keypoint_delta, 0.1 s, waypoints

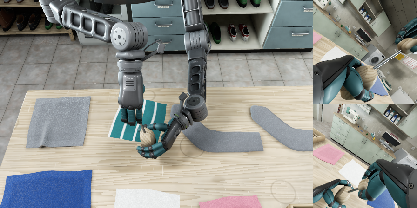R -66 651 445, 0 100 0, -3 0 -100, 31, tips 15 22 125, 21 68 125, 4 68 125, -12 66 122. L -66 806 446, -98 19 -3, -3 0 100, 58, tips 15 -9 124, 21 -81 126, 4 -84 125, -12 -85 122. Base. Camera 932, -2 80 59, 100 2 0

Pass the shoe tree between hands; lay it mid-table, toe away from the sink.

R500500499499499487501500516t501517497i500491498m500495498r500499500 L500500500502500457499500543t503466493i499518497m500511498r500505500 B500500500
